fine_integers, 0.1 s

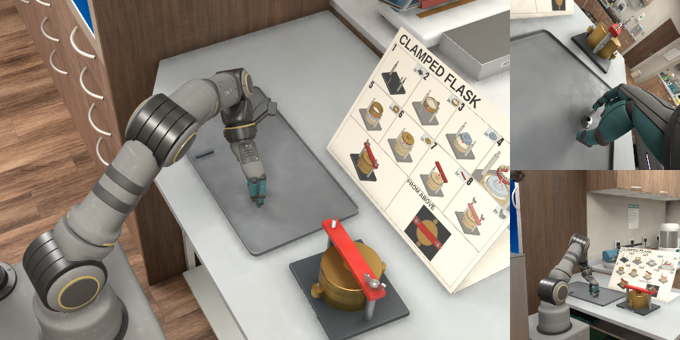R 453 127 23, 0 0 -100, -20 -98 0, 30, tips 13 10 104, 13 69 105, 5 36 62. Base. Camera 27 -698 1038, 32 62 -72, 89 -46 0
45312,12681,2292,31239,-3213,-22,2985,1264,1008,10429,1274,6868,10540,537,3637,6233,0,0,0

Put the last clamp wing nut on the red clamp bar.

45309,12676,2300,31242,-3221,-14,2548,1264,1408,10429,1274,6468,10540,536,3641,6179,1,1,0
